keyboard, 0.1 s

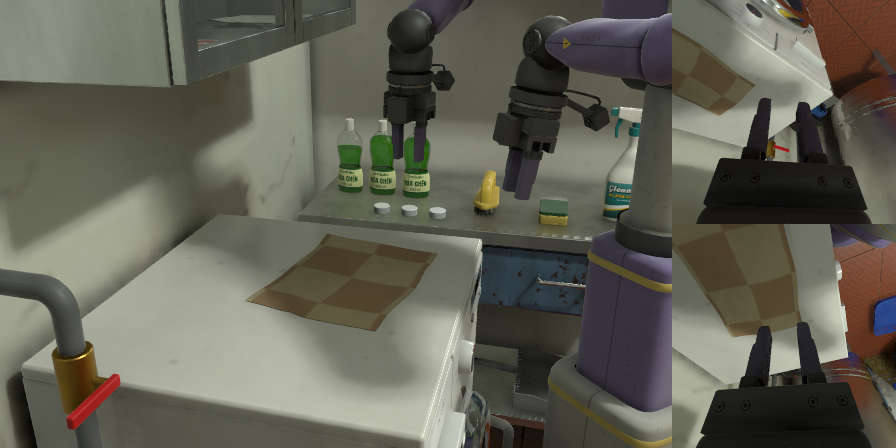R 105 286 1019, 0 100 0, 85 0 -53, 24. L 225 282 835, -16 99 -4, 21 0 -98, 24. Camera 1358, -1 37 93, 100 2 0

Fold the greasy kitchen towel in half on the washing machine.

R> a5 f6 w3 q4 L> a3 f7 w5 e2 j1
